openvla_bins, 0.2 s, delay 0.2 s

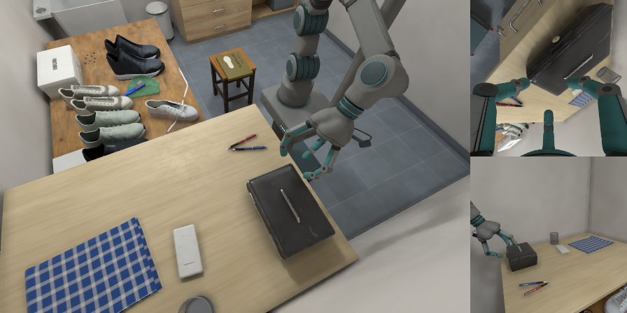R 194 11 660, -45 67 59, -61 26 -75, 84, tips 0 -52 178, 45 26 179, -45 26 179. Camera 723, 0 -50 -87

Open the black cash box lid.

136 149 131 120 133 146 117 128 128 128 128 128 128 128 128 128
